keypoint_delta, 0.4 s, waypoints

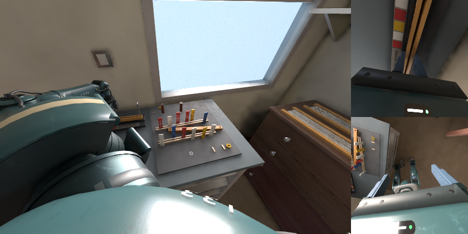R 363 75 56, 0 100 0, 68 0 -73, 110. L -372 485 528, -1 100 -1, -18 0 98, 22. Base. Head 47 42. Camera 548, 0 67 74, 100 0 0

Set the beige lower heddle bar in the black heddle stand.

R500500500 L500501500504500479496501521 B500500500
